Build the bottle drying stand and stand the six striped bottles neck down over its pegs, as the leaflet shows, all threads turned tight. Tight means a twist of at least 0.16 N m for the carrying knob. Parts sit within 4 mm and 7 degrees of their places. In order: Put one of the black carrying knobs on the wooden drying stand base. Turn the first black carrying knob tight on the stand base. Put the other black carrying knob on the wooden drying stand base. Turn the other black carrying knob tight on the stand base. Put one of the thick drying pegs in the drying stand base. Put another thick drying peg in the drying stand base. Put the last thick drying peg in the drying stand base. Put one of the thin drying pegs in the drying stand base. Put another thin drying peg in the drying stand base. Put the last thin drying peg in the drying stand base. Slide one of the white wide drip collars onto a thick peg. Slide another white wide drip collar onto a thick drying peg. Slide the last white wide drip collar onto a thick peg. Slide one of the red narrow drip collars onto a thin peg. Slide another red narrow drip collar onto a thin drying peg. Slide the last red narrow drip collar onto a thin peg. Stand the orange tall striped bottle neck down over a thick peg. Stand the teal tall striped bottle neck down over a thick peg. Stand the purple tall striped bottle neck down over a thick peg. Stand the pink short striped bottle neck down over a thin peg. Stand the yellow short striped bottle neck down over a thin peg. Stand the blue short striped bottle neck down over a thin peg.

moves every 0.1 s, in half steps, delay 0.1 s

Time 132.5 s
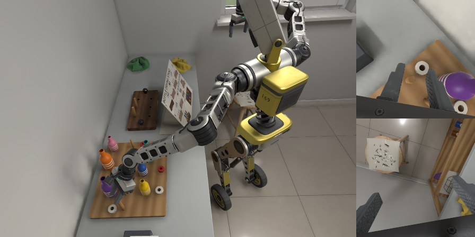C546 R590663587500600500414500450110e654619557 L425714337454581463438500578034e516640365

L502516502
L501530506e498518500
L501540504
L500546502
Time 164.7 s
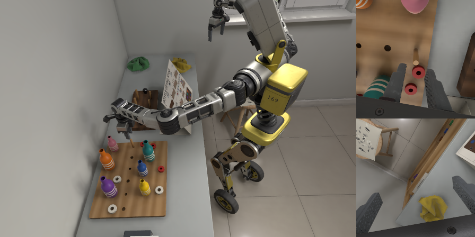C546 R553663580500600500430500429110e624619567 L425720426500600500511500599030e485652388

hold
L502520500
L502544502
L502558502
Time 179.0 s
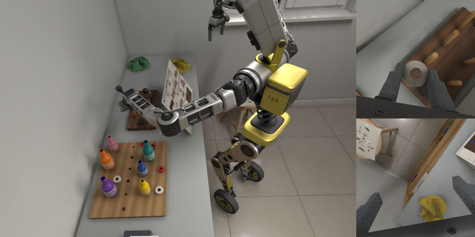C546 R553663580500600500430500429110e624619567 L419708472470581551586500551037e483657394

L506538571500520500500
L503544536500510502500
L501536512
L500518500500500500500
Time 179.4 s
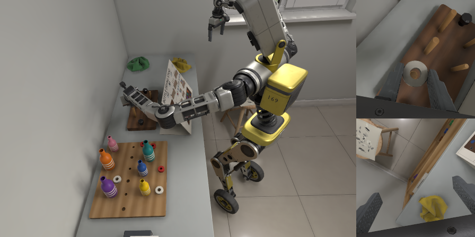C546 R553663580500600500430500429110e624619567 L420717485477581554592500539037e482662404

L500504500
hold
hold
L500506498
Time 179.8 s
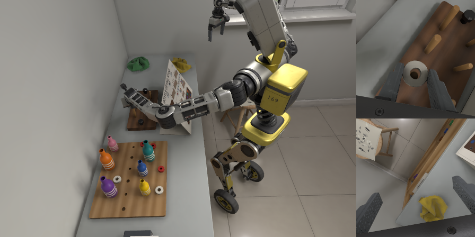C546 R553663579500600500430500429110e624619567 L420718485477581554592500540037e482662404

L502510496
L502512498
L500512498
L500512500
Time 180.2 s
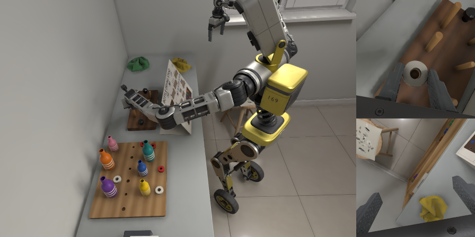C546 R553663579500600500430500429110e624619567 L420720485477581554592500540037e482663404

L500510500
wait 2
L500500500
hold
L500502500
L500516500
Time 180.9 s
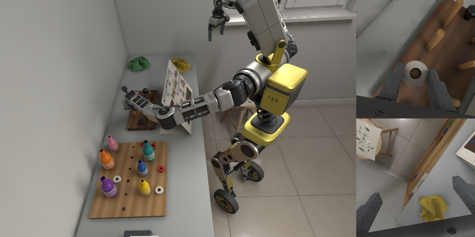C546 R553663579500600500430500429110e624619567 L420722485477581554592500540037e482663404

L500534500
L500546500
L500548500
L500552500
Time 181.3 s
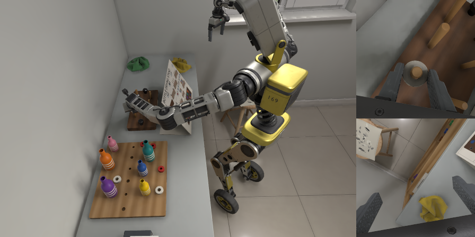C546 R553663579500600500430500429110e624619567 L420729485477581554592500540037e483667406

L498550500
L500544500
L500536500500500500517
L500520500
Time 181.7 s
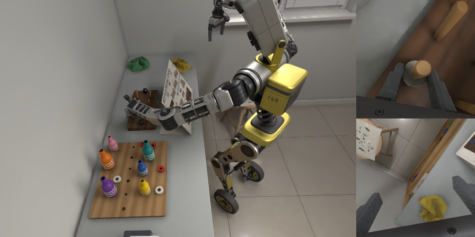C546 R553663580500600500430500429110e624619567 L420739485477581554592500540037e483671409

hold
hold
hold
L500500500
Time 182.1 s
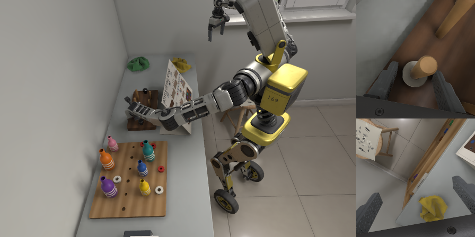C546 R553663579500600500430500429110e624619567 L420741485477581554592500540054e484673410

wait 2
L500478500
L500452500
L500430500
L500418500
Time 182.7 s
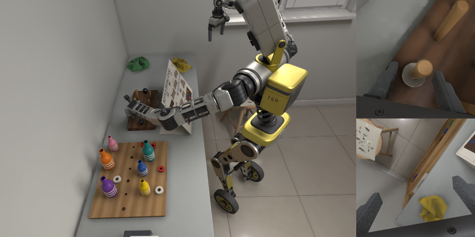C546 R553663579500600500430500429110e624619567 L420734485477581554592500540054e483668407

L500414496
L505416488498498500500
L516432461496492498500
L524450434497488494500
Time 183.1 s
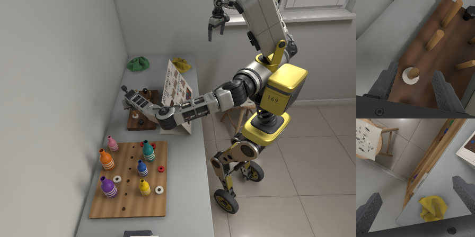C546 R553663580500600500430500429110e624619567 L420718484476581553592500540054e482662402

L530468412495486491500
L535478405495484491500
L539484401493482493500
L537484399493482493500
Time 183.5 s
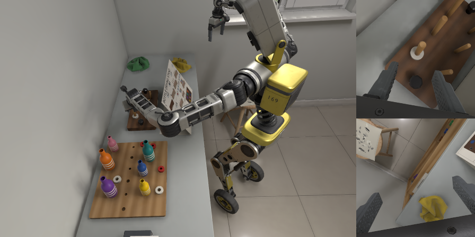C546 R553663579500600500430500429110e624619567 L427710466475584548587498550054e487655385

L537484399493482491500
L537486399493482491500
L537486399493482491500
L539486399493484491500
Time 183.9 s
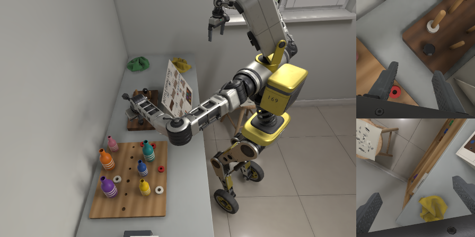C546 R553663579500600500430500429110e624619567 L435706444473588539578497562054e497646369

L539486399493484491500
L537484399493482491500e564464454
L537484399493482491500e566470458
L537484399493482493500e568468464
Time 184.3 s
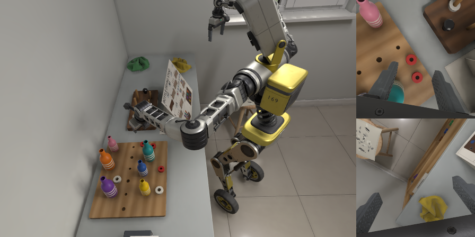C546 R553663580500600500430500429110e624619567 L443703422473591531569496572054e510637358

L537484399493482493500e567468470
L539484399493482491500e569472474
L537484399493482491500e568474478
L539484399493482491500
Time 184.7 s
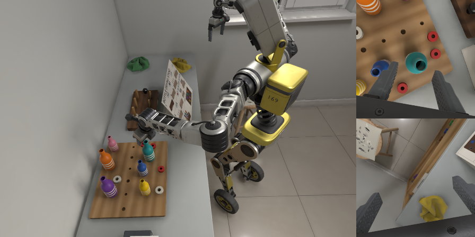C546 R553663580500600500430500429110e624619567 L452699400474594523558496581054e526630351

L537484401493482493500
L537488401493482493500
L537502405493484493500
L534522413493486491500e535498495
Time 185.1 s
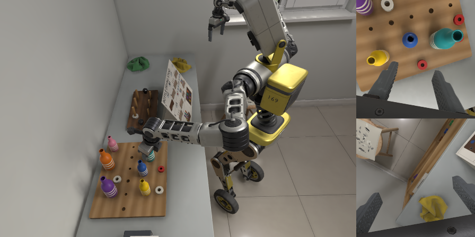C546 R553663580500600500430500429110e624619567 L461696376477596513545498589054e542624348

L526548432495488493500
L516568453496492496500
L511576471498494498500
L505576484498496500500
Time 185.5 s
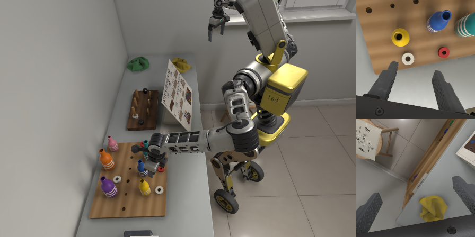C546 R553663579500600500430500429110e624619567 L467707362481598509538499592054e543627347

L503572492e478522498
L500570496e476528498
L500570498
L500568500
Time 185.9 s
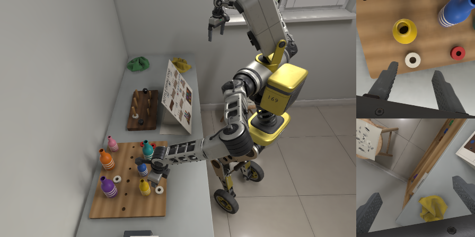C546 R553663579500600500430500429110e624619567 L467723361481598508537500593054e537632347

L500560500
L500548500
L500526500
hold
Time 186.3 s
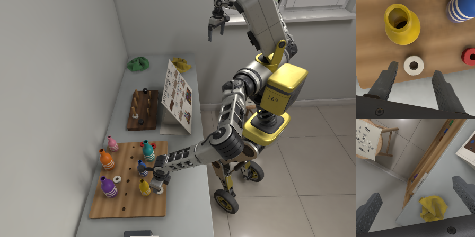C546 R553663579500600500430500429110e624619567 L467735361480598508537500593054e532635348

L500500500
hold
L500502500
L500512500
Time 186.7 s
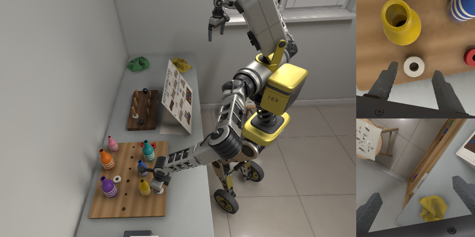C546 R553663579500600500430500429110e624619567 L467736361480598508537500593054e532635348

L500526500
L500534498
L498536498e486520503
L498528500
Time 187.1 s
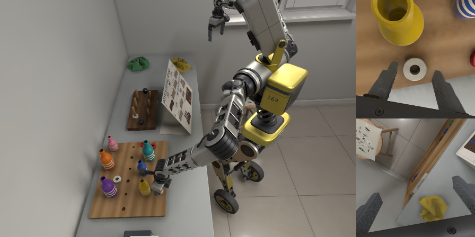C546 R553663579500600500430500429110e624619567 L467743361480598508537500593054e529638348

L500518500
L502508500
hold
hold
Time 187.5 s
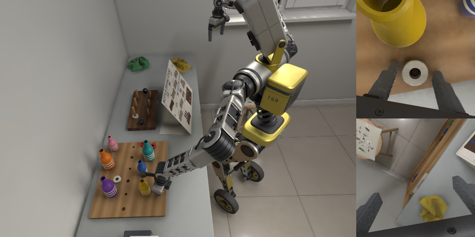C546 R553663579500600500430500429110e624619567 L467745361480598508537500593054e527639349

L500500500500500500460
L500500500500500500460
L500500500500500500460
hold
L500488500
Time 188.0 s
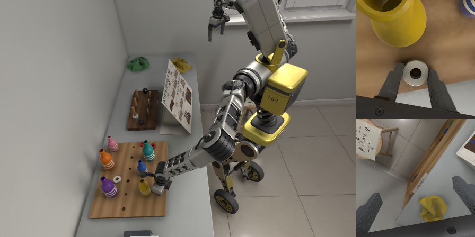C546 R553663579500600500430500429110e624619567 L467745361480598508537500593038e527639349

L500468500
L500446498
L500428500
L500418502e539472493
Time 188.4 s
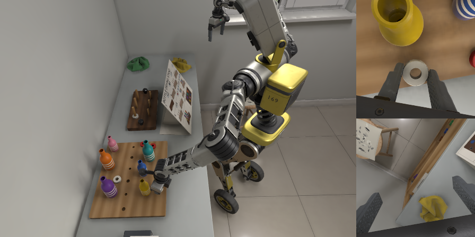C546 R553663579500600500430500429110e624619567 L467736360480598508537500593038e533634348

L498414504500498498500e537474495
L493414507e528476499
L487414511500496500500e518476502
L476418522500494500500e508480503
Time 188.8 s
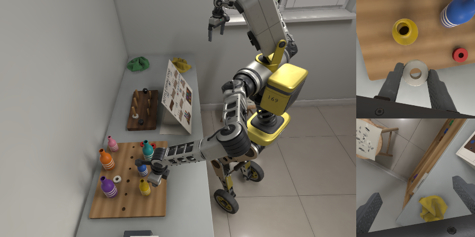C546 R553663579500600500430500429110e624619567 L466717361481598507536500593038e540629347

L463428535502490500500
L447450549500486500500
L434478560500482500500
L428498568500480500500
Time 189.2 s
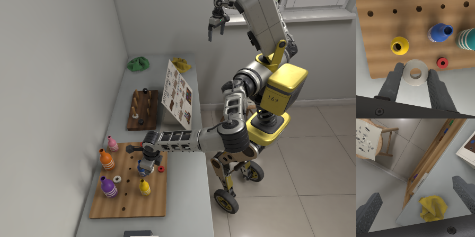C546 R553663579500600500430500429110e624619567 L457704370480598505527500596038e531627350

L425510570500478500500
L425514570500478500500e417540531
L425514570500478502500
L423514569500478502500
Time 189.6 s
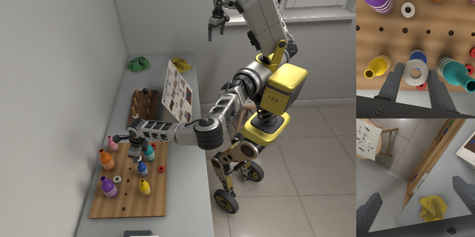C546 R553663579500600500430500429110e624619567 L440706385480598502511500599038e513634356

L426516568500478500500
L426516568500480500500
L428514568500480502500
L436512560500482502500
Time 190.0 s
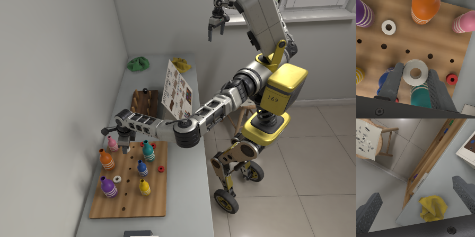C546 R553663579500600500430500429110e624619568 L426709398480598500497500600038e500643366

L452508544500486502500
L471504528500492502500
L489502511
hold
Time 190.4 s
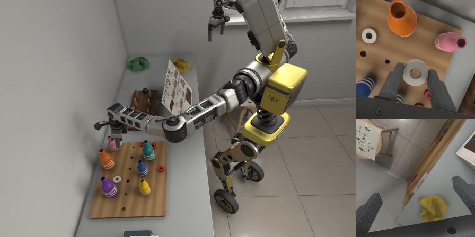C546 R553663580500600500430500429110e624619568 L415711408480598497486500599038e491651378

hold
hold
B500500496
B500500486
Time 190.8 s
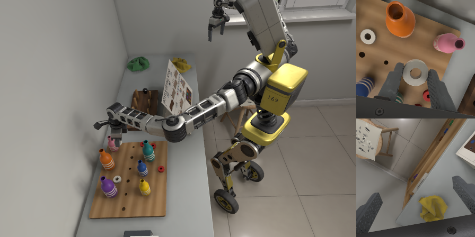C546 R553663580500600500430500429110e624619567 L415711408479598497486500599038e491651378

B500500472
R502500502 L500498504 B500500458
B500500446
R504500502 L500500504 B500500436
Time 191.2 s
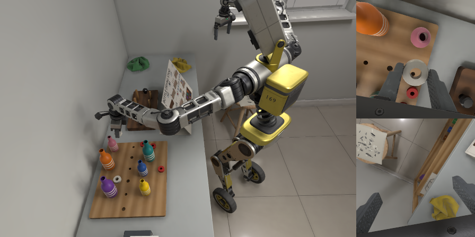C546 R570663584500600500422500438110e638619564 L411711432479598500499500600038e483651392

L500500502 B500500430
B500500428
B500500430
B500500434
